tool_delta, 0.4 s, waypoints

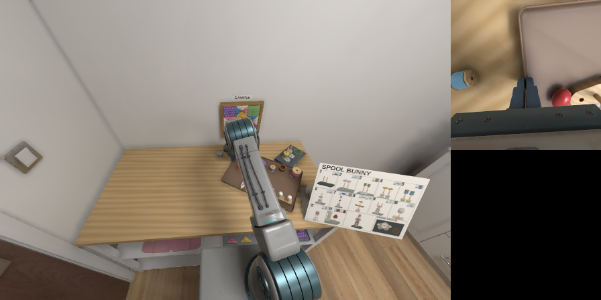R 52 770 703, 5 100 8, 88 -1 -47, 3. Base. Camera 1563, 0 70 72, 100 0 0

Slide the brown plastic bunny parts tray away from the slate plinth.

R489497499500499496497 B500500500
